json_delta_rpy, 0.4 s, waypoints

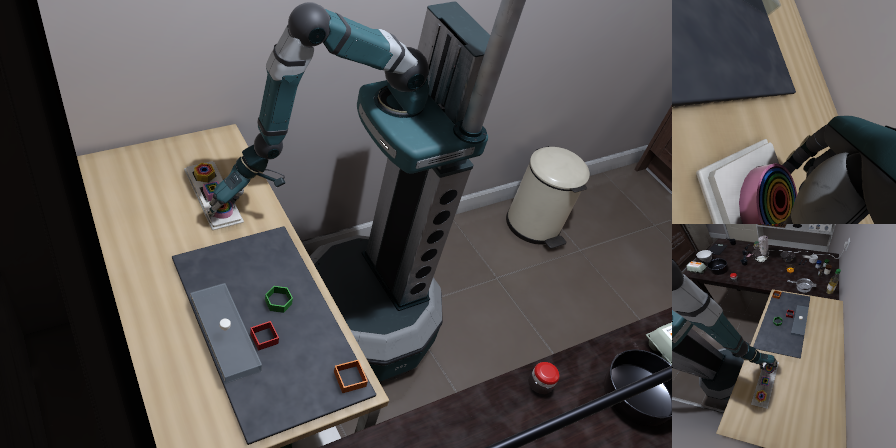R 559 -23 832, 11 -29 -95, 94 35 1, 39, tips 16 8 124, 15 81 125, 7 44 69. Base. Camera 1026 1269 2287, -37 -57 -73, -89 43 12

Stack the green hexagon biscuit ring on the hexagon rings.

{"arm": {"position": {"x": -2.6, "y": 30.5, "z": 41.9}, "rotation": {"roll": 0.1, "pitch": -0.1, "yaw": 0.1}, "grip": 0.55, "thumb": {"thumb_x": 0.0, "thumb_y": -7.6, "thumb_z": 0.0}, "index": {"index_x": 0.0, "index_y": 12.0, "index_z": 0.0}, "middle": {"middle_x": 0.0, "middle_y": 0.0, "middle_z": 4.1}}, "base": {"forward": 0.1, "left": 0.0, "turn_left": 0.0}}
